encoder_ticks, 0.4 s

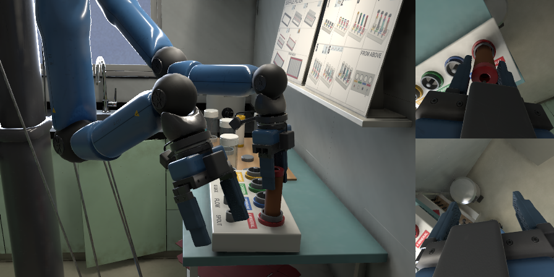R joints 42 -5 127 -1 -94 1, 376 -486 178, 34 -32 -88, -68 -73 0, 94. L joints -46 47 48 0 -87 3, 523 -248 154, 10 -10 -99, -68 -73 0, 45. Torso joints 800. Base. Camera 310 -1028 486, 7 96 -28, 100 -7 2
2527,1992,3488,2042,984,2054,94,1520,2584,2594,2044,1057,2088,45,800,0,0,2048

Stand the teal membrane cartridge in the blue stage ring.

2527,1992,3488,2042,984,2054,94,1520,2578,2668,2044,996,2087,45,800,0,0,2048
